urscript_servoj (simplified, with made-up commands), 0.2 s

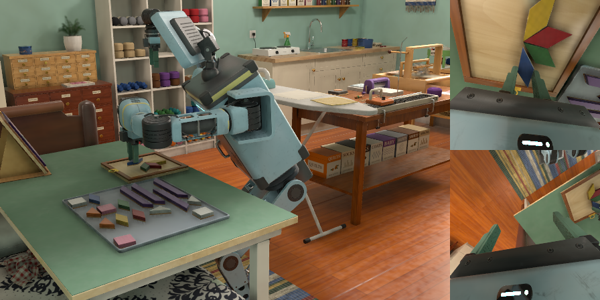R joints 52 128 17 108 140 -110 26, 293 -403 1196, 0 0 -100, 0 100 0, 110. L joints 119 15 -84 101 88 -96 105, 457 6 878, 0 0 -100, -34 94 0, 30. Torso joints 337. Base. Camera 646 1889 1455, -28 -92 -28, -96 29 -1
right: servoj([0.9012, 2.2358, 0.2971, 1.8802, 2.4374, -1.9144, 0.4524])
right: rq_move(0)
left: servoj([2.0713, 0.2600, -1.4576, 1.7609, 1.5396, -1.6782, 1.8401])
left: rq_move(186)
set_torso([0.337])
set_base([0.000, 0.000, 0.0000])

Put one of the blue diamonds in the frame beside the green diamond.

left: servoj([2.0577, 0.2589, -1.4673, 1.7550, 1.5238, -1.6676, 1.8259])
left: rq_move(193)
set_base([0.000, 0.000, 0.0001])
